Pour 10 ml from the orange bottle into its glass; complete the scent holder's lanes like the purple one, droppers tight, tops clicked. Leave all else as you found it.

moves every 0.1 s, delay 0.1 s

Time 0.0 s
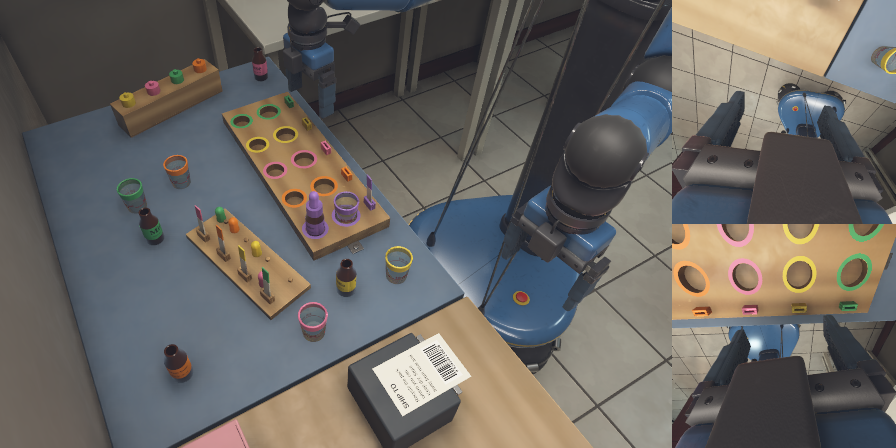C550 R487671470500600500438500579094e551627514 L570657356500600500438500579094e618623415

hold
R503498502
R508495505
R514492510
R519489514
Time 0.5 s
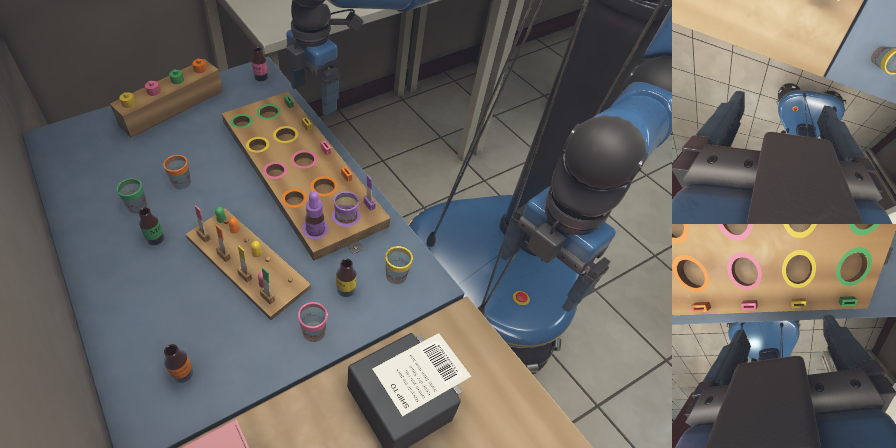C550 R489669471500600500438500579094e553628515 L570657356500600500438500579094e618623415

R519490513
R514493510
R508496505
hold
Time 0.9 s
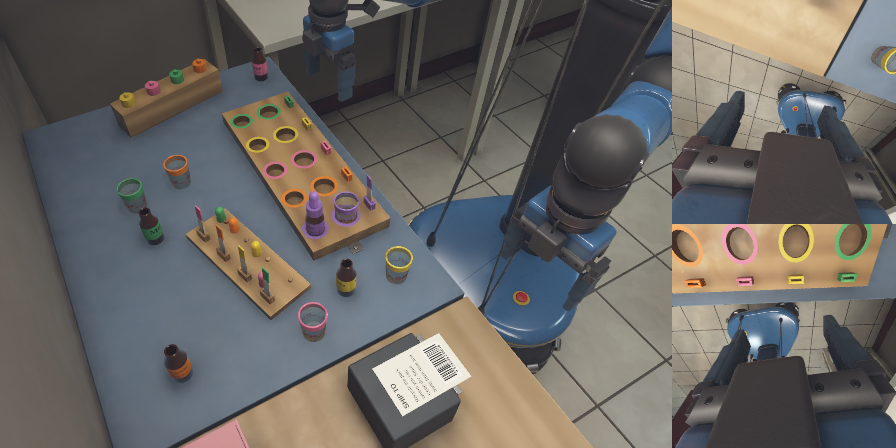C550 R496666476500600500438500579094e559630520 L570657357500600500438500579094e618623415

R500500500
hold
hold
B501499499
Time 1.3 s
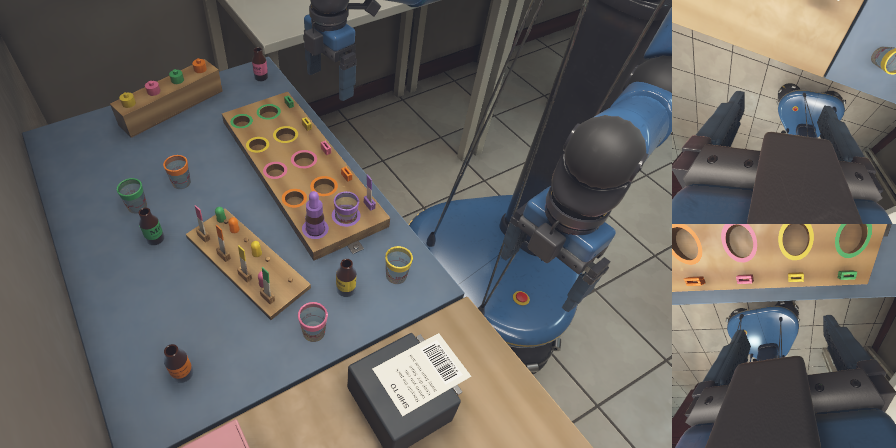C550 R496666476500600500438500579094e559630520 L570657356500600500438500579094e618623415

B504497497
B509495494
B513492491
B517489488
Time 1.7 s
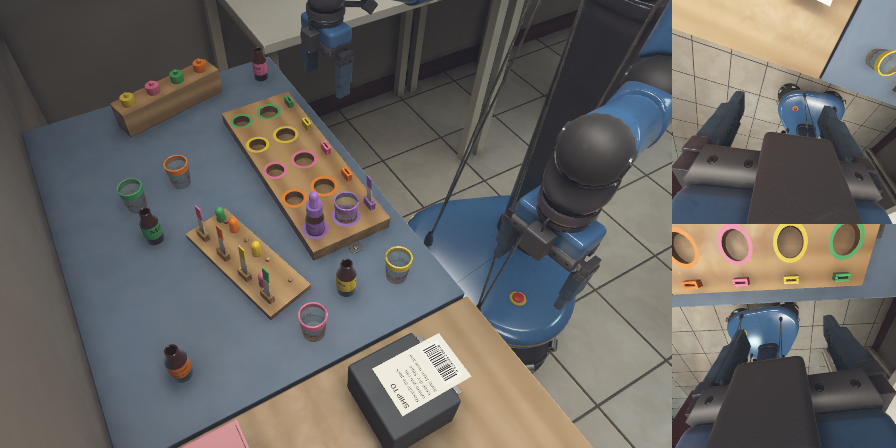C550 R494665478500600500439500579094e557630520 L566657357500600500439500579094e615623415

B521487486
B524485483
B526483481
B529481479
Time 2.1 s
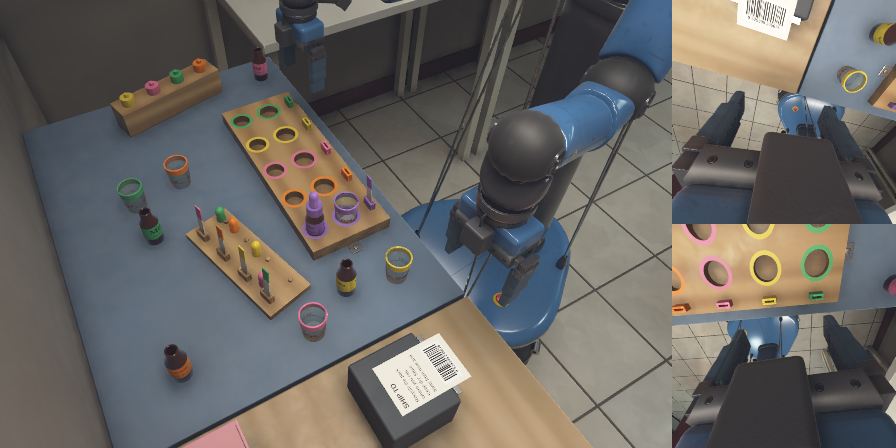C550 R481666483500600500443500582094e547630522 L547657359500600500443500582094e601623415

B531480478
B533479477
B533479476
B534478475
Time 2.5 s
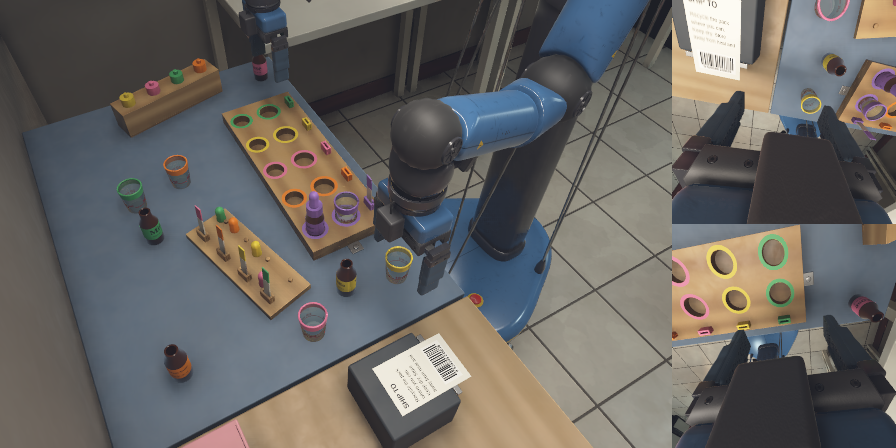C550 R463666492500600500449500586094e533630526 L521657363500600500449500586094e579623416

B534478475
B534478476
B533479476
B532480477
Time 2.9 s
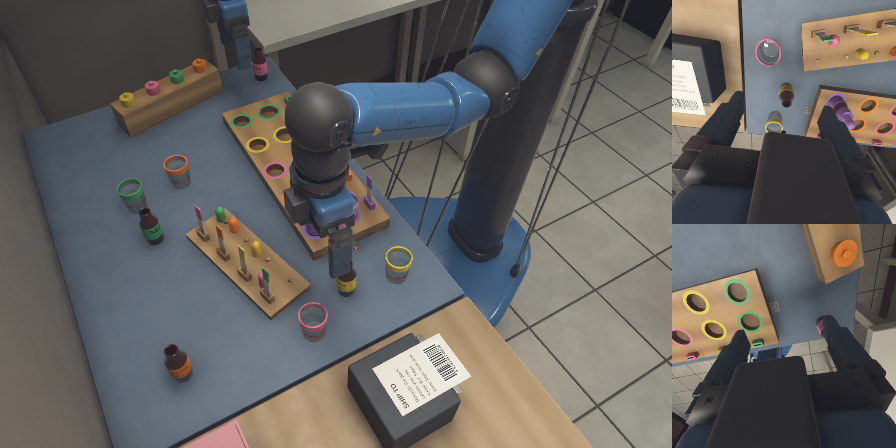C550 R445666503500600500456500590094e517630532 L492657371500600500456500590094e554623418

B530481479
B527482481
B524485483
B521487485
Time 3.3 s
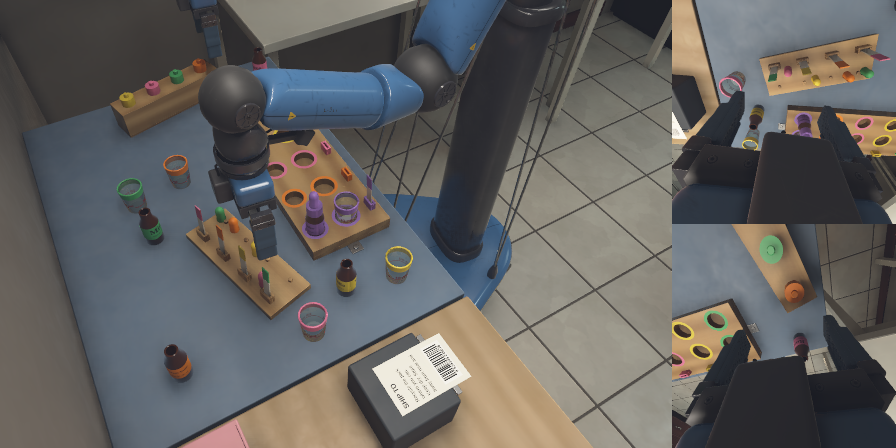C550 R429666514500600500461500592094e503630538 L468657378500600500461500592094e533623422

B517489487
B513491490
B510494493
L502499500 B506497496
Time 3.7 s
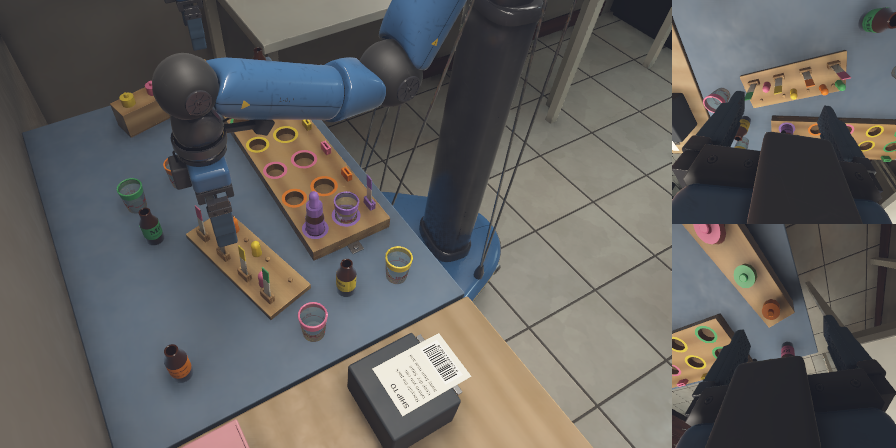C550 R422666520500600500465500594094e495630542 L456657383500600500465500594094e520623425

hold
hold
hold
hold
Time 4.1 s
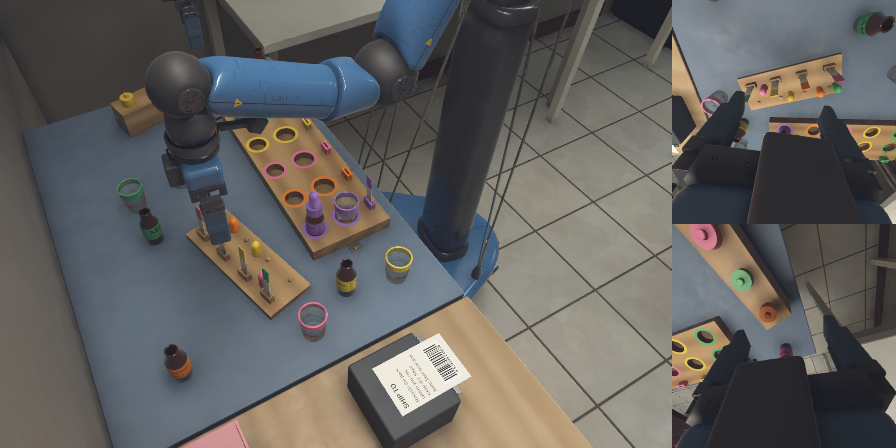C550 R421666520500600500465500594094e494630543 L454657384500600500465500594094e518623425

hold
hold
R502502493499499502481 L497503493499497502464
R506504483498499505500 L494507484498493505500
